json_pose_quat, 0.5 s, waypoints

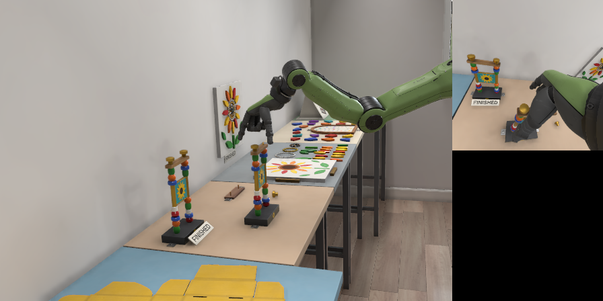R 607 -567 265, 29 3 -96, 9 -100 0, 72, tips 15 -12 123, 15 106 124, 6 44 74, -10 41 66. Base. Camera 1554 459 554, -62 -76 -22, -77 64 -6
{"arm": {"position": [0.607, -0.567, 0.265], "rotation": [0.008, -0.988, -0.044, -0.145], "gripper": 0.072, "thumb": [0.015, -0.012, 0.123], "index": [0.015, 0.106, 0.124], "middle": [0.006, 0.044, 0.074], "ring": [-0.010, 0.041, 0.066]}, "base": [0.000, 0.000, 0.000]}

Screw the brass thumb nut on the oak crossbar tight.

{"arm": {"position": [0.605, -0.566, 0.270], "rotation": [-0.051, -0.982, -0.132, -0.123], "gripper": 0.042, "thumb": [0.015, 0.008, 0.125], "index": [0.015, 0.084, 0.126], "ring": [-0.010, 0.041, 0.065]}}
